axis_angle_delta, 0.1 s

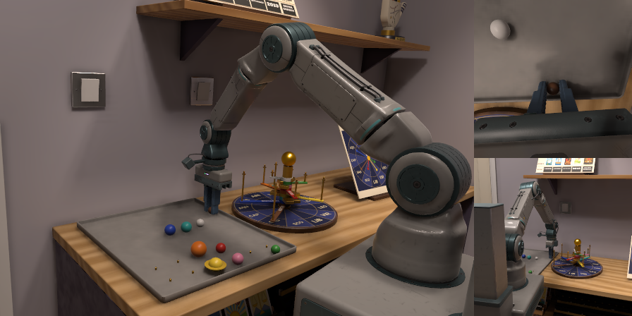R 639 -66 20, 0 0 -100, 100 -7 0, 20. Base. Camera -127 722 423, 64 -74 -22, -75 -66 6

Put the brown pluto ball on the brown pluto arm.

position: -0.1 -0.1 2.3; gripper: 0.0
